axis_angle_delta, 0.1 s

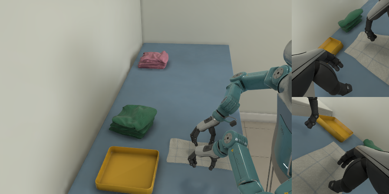R 434 -186 44, 6 15 -99, 100 -1 6, 51, tips 15 14 124, 21 79 125, 4 80 125. L 465 -11 73, 1 -11 -99, -93 38 -5, 51, tips 15 -14 125, 21 -79 125, 4 -80 125. Base. Camera 659 904 966, 3 -86 -52, -100 -1 -4

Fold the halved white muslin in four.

right position: 0.1 0.1 -1.3; rotation: 0.12 0.99 -0.03 0.6; gripper: 5.1; thumb: 0.0 -0.1 0.0; index: 0.0 0.0 0.0; middle: 0.0 0.0 0.0
left position: 0.0 0.0 0.0; gripper: 5.0; thumb: 0.0 0.0 0.0; index: 0.0 0.0 0.0; middle: 0.0 0.0 0.0
base: 0.0 0.0 0.0
